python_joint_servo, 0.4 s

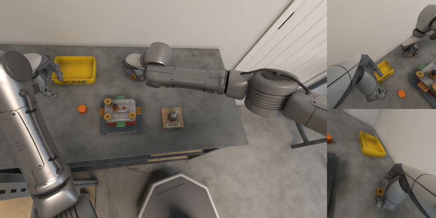R joints 61 3 -75 45 45 -37 32, 750 110 876, 0 0 -100, 82 57 0, 25, tips 14 23 134, 16 82 136, 7 47 80, -11 43 71. L joints 27 20 12 102 35 -95 -10, 657 363 1047, -2 -11 -99, -94 33 -1, 23, tips 14 -23 134, 16 -78 135, 7 -47 80, -11 -44 71. Torso joints 885. Base. Camera 329 208 1506, 33 -26 -91, -33 -93 15
right.servo_j([1.063, 0.057, -1.306, 0.784, 0.780, -0.642, 0.565])
right.gripper.move(0.025)
right.move_thumb(0.014, 0.023, 0.134)
right.move_index(0.016, 0.082, 0.136)
right.move_middle(0.007, 0.047, 0.080)
right.move_ring(-0.011, 0.043, 0.071)
left.servo_j([0.463, 0.351, 0.212, 1.784, 0.613, -1.665, -0.182])
left.gripper.move(0.023)
left.move_thumb(0.014, -0.023, 0.134)
left.move_index(0.016, -0.078, 0.135)
left.move_middle(0.007, -0.047, 0.080)
left.move_ring(-0.011, -0.044, 0.071)
torso.move(0.885)
base.move(0.000, 0.000, 0.000)

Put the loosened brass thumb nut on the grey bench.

right.servo_j([1.073, 0.105, -1.284, 0.894, 0.754, -0.711, 0.603])
right.gripper.move(0.000)
right.move_thumb(0.015, 0.044, 0.129)
right.move_index(0.018, 0.061, 0.131)
right.move_middle(0.007, 0.047, 0.077)
right.move_ring(-0.011, 0.043, 0.068)
left.servo_j([0.463, 0.350, 0.212, 1.786, 0.613, -1.666, -0.182])
left.gripper.move(0.024)
left.move_middle(0.007, -0.047, 0.081)
left.move_ring(-0.011, -0.044, 0.072)
